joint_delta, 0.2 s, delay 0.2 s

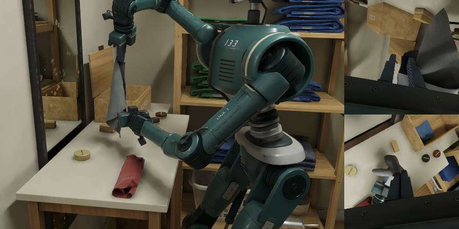R joints 136 42 -120 110 104 -106 93, 412 -283 346, 4 -48 -88, -62 -70 35, 2. L joints 42 -4 -77 74 -73 10 -67, 392 -299 123, 15 -99 -8, 99 15 -2, 24. Torso joints 411. Base. Camera 527 1046 542, -22 -93 -30, -97 22 2

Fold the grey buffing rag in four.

R500500500500500500501498 L499492502491500501497500 B500500500
